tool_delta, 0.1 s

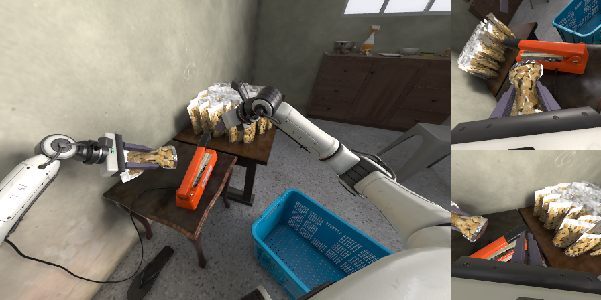R -24 297 537, -50 61 62, 78 0 63, 6. L -282 386 443, 49 64 60, 32 51 -80, 54. Head -23 38. Camera 999, 0 61 79, 100 0 0

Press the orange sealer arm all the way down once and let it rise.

R512482547500499499502 L501507484492501516499
